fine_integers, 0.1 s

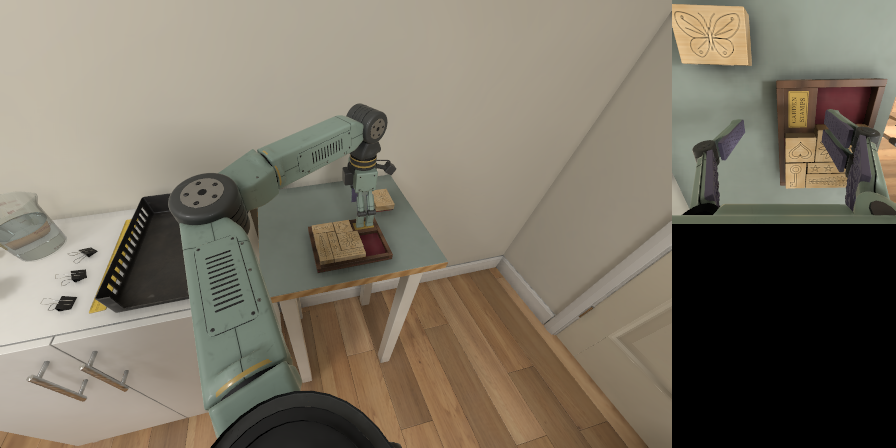R 748 -253 61, -1 0 -100, -100 10 1, 96. Camera 234 -25 551, 68 -21 -70, -30 -95 0
74789,-25251,6124,21116,-23230,-124,9600

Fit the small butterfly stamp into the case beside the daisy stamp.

77522,-29247,6124,21045,-23354,-6,9598
